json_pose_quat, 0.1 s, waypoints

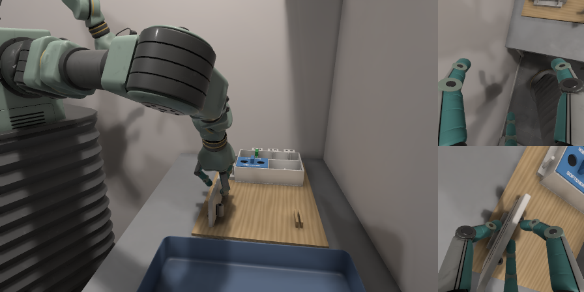R 335 -433 79, 38 18 -91, 42 -91 -1, 38, tips 0 -27 147, 23 14 147, -23 13 146. L 402 -2 338, 42 -12 -90, -36 -93 -5, 142, tips 0 82 147, 71 -41 147, -71 -41 147. Base. Camera -253 -833 433, 78 53 -33, 56 -83 -1
{"right": {"position": [0.335, -0.433, 0.079], "rotation": [0.050, -0.954, -0.207, -0.209], "gripper": 0.038, "thumb": [0.000, -0.027, 0.147], "index": [0.023, 0.014, 0.147], "middle": [-0.023, 0.013, 0.146]}, "left": {"position": [0.402, -0.002, 0.338], "rotation": [0.017, 0.957, -0.186, 0.222], "gripper": 0.142, "thumb": [0.000, 0.082, 0.147], "index": [0.071, -0.041, 0.147], "middle": [-0.071, -0.041, 0.147]}, "base": [0.000, 0.000, 0.000]}

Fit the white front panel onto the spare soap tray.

{"right": {"position": [0.334, -0.433, 0.077], "rotation": [0.044, -0.955, -0.209, -0.208], "index": [0.023, 0.013, 0.147], "middle": [-0.024, 0.013, 0.146]}, "left": {"position": [0.403, -0.002, 0.338], "rotation": [0.018, 0.957, -0.186, 0.222]}}
